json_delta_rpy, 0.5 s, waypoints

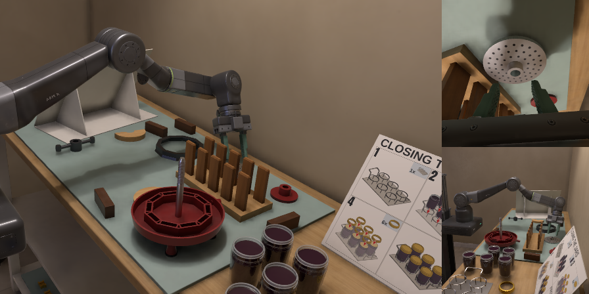R 787 -133 69, -14 -48 -87, 96 -27 0, 50. Base. Camera -44 -929 600, 63 66 -40, 75 -66 10

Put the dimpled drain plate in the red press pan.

{"arm": {"position": {"x": 1.8, "y": -0.1, "z": -32.2}, "rotation": {"roll": 0.2, "pitch": -0.4, "yaw": 0.5}}, "base": {"forward": -0.2, "left": 0.0, "turn_left": 0.0}}
